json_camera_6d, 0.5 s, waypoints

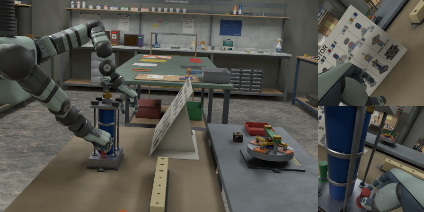R -195 152 1321, 0 72 69, 100 5 -5, 5, tips 12 27 104, 13 53 105, 5 37 57, -8 34 51. L -124 23 1574, -4 98 21, -100 -6 6, 21, tips 13 -16 104, 13 -63 106, 5 -36 62, -9 -34 55. Base. Camera 502, 4 -98 -21
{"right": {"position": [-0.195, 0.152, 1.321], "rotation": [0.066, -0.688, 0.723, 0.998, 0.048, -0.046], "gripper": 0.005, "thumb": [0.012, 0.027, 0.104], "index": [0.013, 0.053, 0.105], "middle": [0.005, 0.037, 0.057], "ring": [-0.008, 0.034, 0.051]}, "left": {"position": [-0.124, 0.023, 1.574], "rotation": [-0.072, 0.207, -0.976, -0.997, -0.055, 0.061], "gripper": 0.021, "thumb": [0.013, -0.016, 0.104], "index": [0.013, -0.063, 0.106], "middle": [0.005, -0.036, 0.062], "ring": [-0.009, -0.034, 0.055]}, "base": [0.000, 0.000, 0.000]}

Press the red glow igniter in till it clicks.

{"right": {"position": [-0.195, 0.150, 1.321], "rotation": [0.065, -0.689, 0.722, 0.998, 0.046, -0.046], "gripper": 0.000, "thumb": [0.013, 0.027, 0.104], "index": [0.013, 0.052, 0.105], "middle": [0.005, 0.037, 0.054], "ring": [-0.008, 0.034, 0.049]}, "left": {"position": [-0.124, 0.023, 1.574], "rotation": [-0.072, 0.207, -0.976, -0.997, -0.056, 0.061], "gripper": 0.021, "thumb": [0.012, -0.015, 0.104], "index": [0.013, -0.063, 0.105], "middle": [0.005, -0.037, 0.062], "ring": [-0.009, -0.034, 0.055]}, "base": [0.000, 0.000, 0.000]}
